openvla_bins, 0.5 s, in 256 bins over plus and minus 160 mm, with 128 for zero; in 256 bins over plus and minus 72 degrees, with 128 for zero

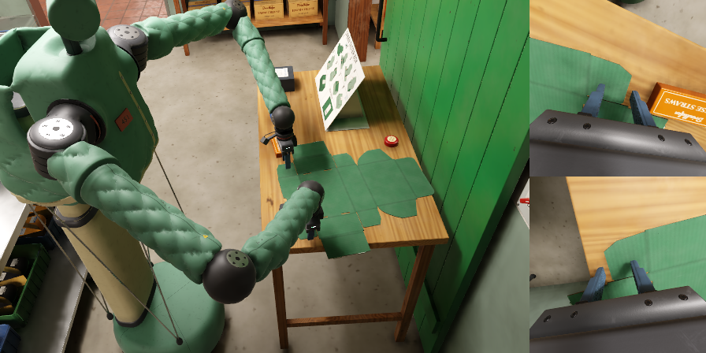R 152 187 1555, 5 64 77, -19 -75 63, 45. L 88 -59 1809, 9 77 63, -17 -61 78, 45. Base. Camera 1263, -7 -71 -70

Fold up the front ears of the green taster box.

128 135 134 128 128 128 105 128 134 133 128 128 128 105 128 128 128
